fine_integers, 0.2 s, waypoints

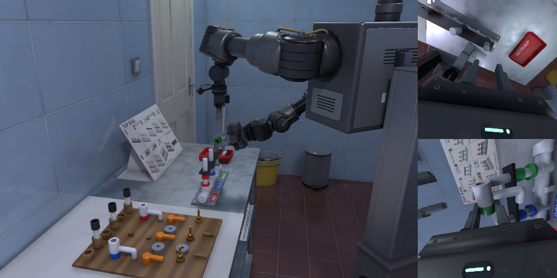R 609 253 198, 67 65 -36, -22 -29 -93, 31. L 655 228 279, 0 0 -100, 93 -36 0, 37. Camera -646 788 682, 88 -35 -33, -37 -93 -1
60856,25255,19772,-18443,7209,-5700,3078,65479,22767,27942,25912,17720,60,3700

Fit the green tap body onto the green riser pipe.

59997,23680,20422,-18622,6337,-6459,0,64584,22114,28818,24186,20019,59,3700
